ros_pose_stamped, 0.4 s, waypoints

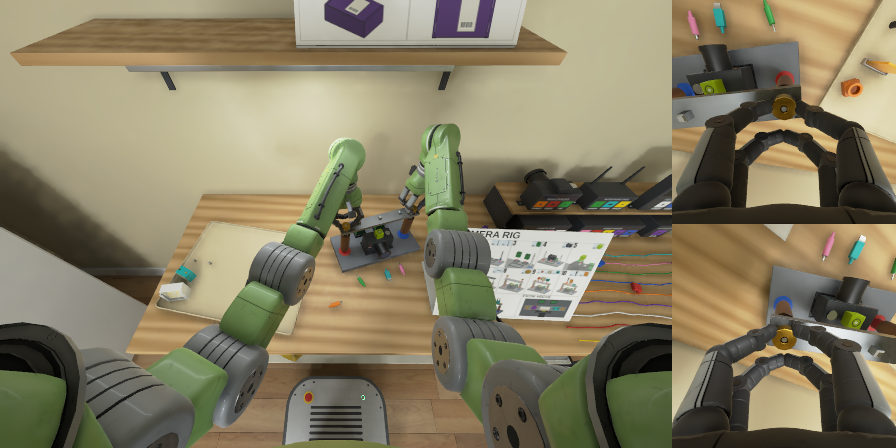R 647 -258 1017, 3 4 -100, -50 86 2, 14, tips 19 -14 144, 18 16 145, -18 5 141, -18 -5 141. L 583 -30 1016, 0 -1 -100, -18 98 -1, 19, tips 18 17 145, 18 -18 146, -18 -5 141, -18 5 140. Base. Head 0 52. Camera 108 -3 1612, 61 0 -79, 0 -100 0
right_pose: {position: {x: 0.6475, y: -0.2580, z: 1.0173}, orientation: {x: -0.260, y: 0.965, z: 0.013, w: 0.018}}
right_gripper: {position: 0.0138}
right_thumb: {thumb_x: 0.0189, thumb_y: -0.0140, thumb_z: 0.1444}
right_index: {index_x: 0.0184, index_y: 0.0158, index_z: 0.1451}
right_middle: {middle_x: -0.0184, middle_y: 0.0045, middle_z: 0.1408}
right_ring: {ring_x: -0.0184, ring_y: -0.0050, ring_z: 0.1408}
left_pose: {position: {x: 0.5829, y: -0.0301, z: 1.0156}, orientation: {x: -0.088, y: 0.996, z: -0.007, w: 0.000}}
left_gripper: {position: 0.0189}
left_thumb: {thumb_x: 0.0178, thumb_y: 0.0172, thumb_z: 0.1450}
left_index: {index_x: 0.0184, index_y: -0.0177, index_z: 0.1456}
left_middle: {middle_x: -0.0184, middle_y: -0.0048, middle_z: 0.1406}
left_ring: {ring_x: -0.0184, ring_y: 0.0047, ring_z: 0.1405}
base: {forward: 0.0000, left: 0.0000, turn_left: 0.000}
head: {pan: 0.001, tilt: 0.909}

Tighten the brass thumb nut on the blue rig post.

right_pose: {position: {x: 0.6518, y: -0.2690, z: 1.0175}, orientation: {x: 0.157, y: 0.988, z: 0.004, w: 0.005}}
right_gripper: {position: 0.0000}
right_thumb: {thumb_x: 0.0188, thumb_y: 0.0142, thumb_z: 0.1283}
right_index: {index_x: 0.0184, index_y: -0.0265, index_z: 0.1180}
right_middle: {middle_x: -0.0184, middle_y: -0.0234, middle_z: 0.1214}
right_ring: {ring_x: -0.0184, ring_y: 0.0231, ring_z: 0.1202}
left_pose: {position: {x: 0.5778, y: -0.0418, z: 1.0219}, orientation: {x: 0.296, y: 0.938, z: -0.064, w: 0.168}}
left_gripper: {position: 0.0042}
left_thumb: {thumb_x: 0.0181, thumb_y: -0.0140, thumb_z: 0.1274}
left_index: {index_x: 0.0184, index_y: 0.0266, index_z: 0.1168}
left_middle: {middle_x: -0.0184, middle_y: 0.0239, middle_z: 0.1207}
left_ring: {ring_x: -0.0184, ring_y: -0.0235, ring_z: 0.1203}
base: {forward: 0.0003, left: 0.0003, turn_left: 0.002}
head: {pan: 0.009, tilt: 0.908}
